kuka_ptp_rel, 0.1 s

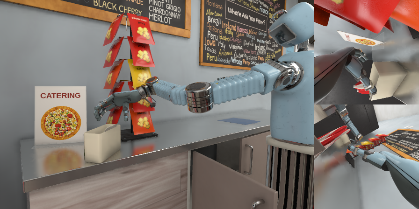R joints 107 98 -116 122 11 22 57, 457 -134 1326, 47 22 -85, 19 92 34, 87, tips 107 88 73, 26 183 112, 6 201 111, -15 184 111, -38 172 84. L joints 32 67 -17 79 10 -86 22, 493 658 1221, -47 53 -71, -75 -66 0, 108, tips 16 -23 127, 25 -155 127, 7 -155 127, -11 -156 123, -27 -154 105. Torso joints 602. Camera -322 998 1361, 81 -58 -9, -58 -81 1

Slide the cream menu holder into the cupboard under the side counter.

R: GRIP(88.3)
L: PTP_REL {A1 -0.17, A2 -0.01, A3 0.03, A4 -0.01, A5 -0.03, A6 0.13, A7 0.09}
L: GRIP(107.9)
